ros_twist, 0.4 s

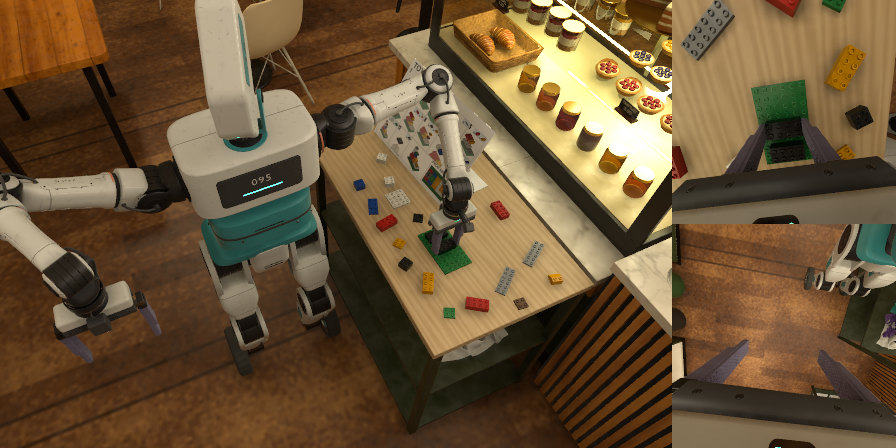R 364 -394 1150, 0 0 -100, 0 100 0, 128. L 267 494 816, 1 1 -100, 2 -100 -1, 63. Base. Camera 970 -174 2146, -55 24 -80, 42 91 -2

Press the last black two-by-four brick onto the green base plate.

right_twist: {linear: {x: 0.000, y: 0.000, z: 0.000}, angular: {x: 0.00, y: 0.00, z: 0.00}}
right_gripper: {position: 0.128}
left_twist: {linear: {x: 0.002, y: 0.000, z: 0.032}, angular: {x: -0.01, y: -0.01, z: 0.00}}
left_gripper: {position: 0.076}
cmd_vel: {linear: {x: 0.000, y: 0.000}, angular: {z: 0.000}}
